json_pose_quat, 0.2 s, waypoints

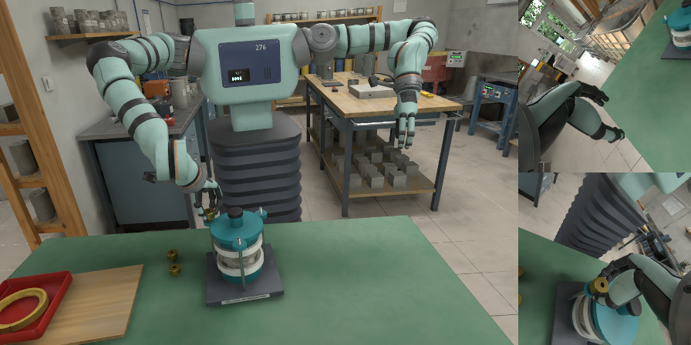R 433 -171 174, 1 -2 -100, -78 63 -1, 21, tips 10 23 104, 20 57 105, 5 56 104. L 423 312 301, 0 0 -100, -94 33 0, 56, tips 13 -5 105, 21 -73 106, 6 -73 105. Base. Camera 1098 -128 574, -90 11 -42, 16 99 -7
{"right": {"position": [0.433, -0.171, 0.174], "rotation": [0.001, 0.429, -0.903, 0.008], "gripper": 0.021, "thumb": [0.010, 0.023, 0.104], "index": [0.020, 0.057, 0.105], "middle": [0.005, 0.056, 0.104]}, "left": {"position": [0.423, 0.312, 0.301], "rotation": [0.000, -0.578, 0.816, 0.002], "gripper": 0.056, "thumb": [0.013, -0.005, 0.105], "index": [0.021, -0.073, 0.106], "middle": [0.006, -0.073, 0.105]}, "base": [0.000, 0.000, 0.000]}

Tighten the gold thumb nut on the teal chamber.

{"right": {"position": [0.430, -0.172, 0.174], "rotation": [0.001, 0.189, -0.982, 0.004], "gripper": 0.006, "thumb": [0.016, 0.046, 0.095], "index": [0.019, 0.045, 0.102], "middle": [0.005, 0.047, 0.101]}}
